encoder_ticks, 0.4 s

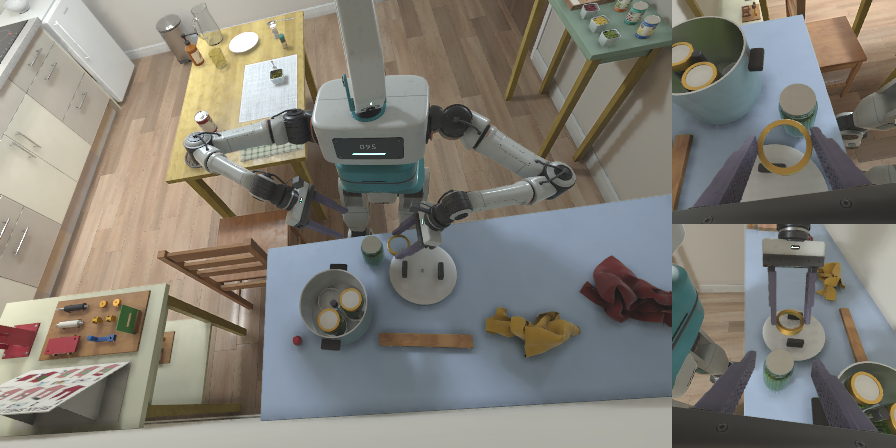R joints 112 68 -101 132 -54 51 -33, 333 -78 274, 2 72 -69, 100 -3 0, 75. L joints 54 61 -53 135 -90 69 -13, 348 94 172, 10 -59 -80, -98 -18 0, 72. Torso joints 365. Base. Camera 784 147 1161, -44 -23 -87, -15 97 -19
3327,2827,904,3550,1436,2632,1675,75,2666,2745,1448,3583,1023,2836,1900,72,365,0,0,2048

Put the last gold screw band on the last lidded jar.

3327,2828,904,3550,1436,2632,1674,75,2721,2544,1379,3576,897,2890,2065,62,366,0,0,2048
